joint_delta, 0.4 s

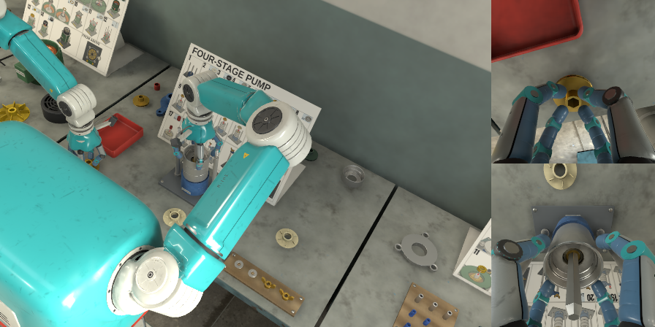R joints 120 34 -104 93 121 -67 26, 439 -39 141, 0 1 -100, 70 72 0, 72, tips 0 -43 123, 43 0 123, 0 43 123, -42 0 123. L joints 100 68 -108 140 -97 61 31, 306 228 30, 0 0 -100, 52 -86 0, 21, tips 0 17 123, 20 0 123, 0 -18 123, -18 0 124. Torso joints 365. Base. Camera -220 -506 1004, 61 30 -74, 56 -82 13

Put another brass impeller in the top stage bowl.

R500500500500500500500505t500497500i502500500m500502500r498500500 L495497498497493498502479t500495498i492500498m500507497r507500498 B500500500
